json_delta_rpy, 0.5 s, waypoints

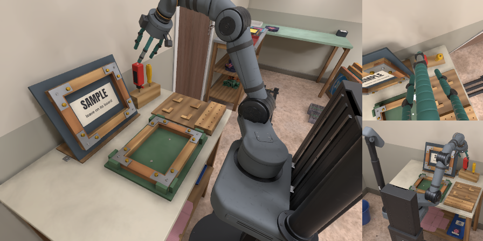R 659 -217 270, 55 -6 -83, 31 -91 27, 74. Base. Camera 124 487 582, 32 -72 -62, -89 -46 7

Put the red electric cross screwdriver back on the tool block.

{"arm": {"position": {"x": -4.1, "y": 0.6, "z": 8.0}, "rotation": {"roll": 0.0, "pitch": 0.3, "yaw": 0.0}}}
